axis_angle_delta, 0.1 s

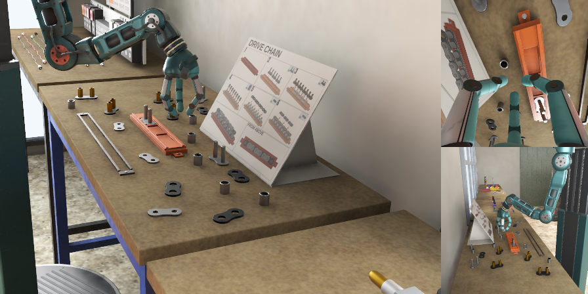R 262 -352 88, 1 -2 -100, -26 96 -2, 29, tips 0 -23 152, 20 11 152, -20 11 152. Base. Camera -909 -1297 551, 77 53 -35, 58 -81 4

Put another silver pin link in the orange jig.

position: -1.2 -4.9 -0.2; rotation: -0.12 -0.02 -0.99 3.2; gripper: 2.9; thumb: 0.0 0.0 0.0; index: 0.0 0.0 0.0; middle: 0.0 0.0 0.0
base: 0.0 0.0 0.0
